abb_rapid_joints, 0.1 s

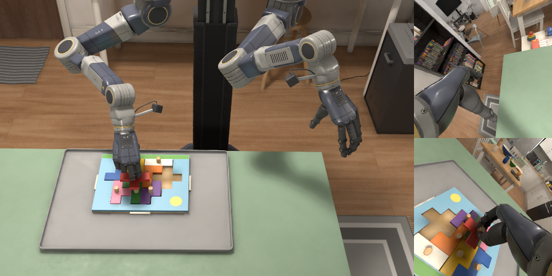R joints 68 64 -92 103 48 -61 28, 491 -250 880, 1 0 -100, 98 18 1, 5, tips 15 36 124, 24 56 125, 6 57 125, -10 43 56, -22 42 51. L joints -29 83 49 79 -69 -92 -5, 573 271 1119, 0 0 -100, -82 -57 0, 96, tips 15 12 123, 21 -106 124, 4 -106 125, -13 -107 122, -28 -104 102. Torso joints 557. Base. Camera 1437 -70 1990, -70 2 -71, 1 100 3
T_ROB_R: MoveAbsJ [67.7,64.0,-91.6,102.5,48.4,-61.1,27.6], vmax, fine, tool0;
T_ROB_R: g_MoveTo 5.5;
T_ROB_R: Set_thumb [14.6,35.9,124.2];
T_ROB_R: Set_index [23.7,56.0,125.4];
T_ROB_R: Set_middle [5.9,56.6,124.8];
T_ROB_R: Set_ring [-10.0,43.3,55.7];
T_ROB_R: Set_little [-21.9,42.1,51.2];
T_ROB_L: MoveAbsJ [-29.0,82.8,49.3,78.7,-68.5,-91.7,-4.9], vmax, fine, tool0;
T_ROB_L: g_MoveTo 96.0;
T_ROB_L: Set_thumb [15.1,12.0,123.1];
T_ROB_L: Set_index [21.1,-105.7,124.2];
T_ROB_L: Set_middle [4.0,-106.2,125.3];
T_ROB_L: Set_ring [-12.5,-106.9,121.5];
T_ROB_L: Set_little [-28.1,-104.4,102.2];
Set_torso [556.6];
Set_base [0.0,0.0,0.0];

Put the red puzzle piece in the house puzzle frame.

T_ROB_R: MoveAbsJ [62.7,61.2,-92.4,108.0,40.4,-67.4,38.2], vmax, fine, tool0;
T_ROB_R: g_MoveTo 0.0;
T_ROB_R: Set_thumb [15.7,45.5,122.1];
T_ROB_R: Set_index [22.4,50.9,123.5];
T_ROB_R: Set_middle [5.9,53.1,123.1];
T_ROB_R: Set_ring [-10.2,43.6,55.5];
T_ROB_R: Set_little [-21.2,41.3,51.8];
T_ROB_L: MoveAbsJ [-29.0,82.9,49.3,78.6,-68.6,-91.8,-4.9], vmax, fine, tool0;
Set_base [-0.2,0.0,0.0];
